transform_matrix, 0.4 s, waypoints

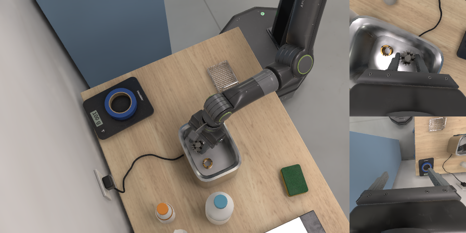R 613 73 523, 0 0 -100, 0 100 0, 110. L 632 541 106, 37 12 -92, 31 -95 0, 41. Camera 776 901 1480, -8 -33 -94, -92 40 -6
right matrix: -1.000 0.000 -0.003 0.613 0.000 1.000 -0.002 0.073 0.003 -0.002 -1.000 0.523; gripper: 0.110
left matrix: 0.875 0.309 0.373 0.632 0.283 -0.951 0.123 0.541 0.392 -0.002 -0.920 0.106; gripper: 0.041

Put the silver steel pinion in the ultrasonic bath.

right matrix: -1.000 0.000 -0.002 0.612 0.000 1.000 -0.001 0.073 0.002 -0.001 -1.000 0.522
left matrix: 0.874 0.313 0.372 0.630 0.287 -0.950 0.125 0.542 0.392 -0.002 -0.920 0.090; gripper: 0.052
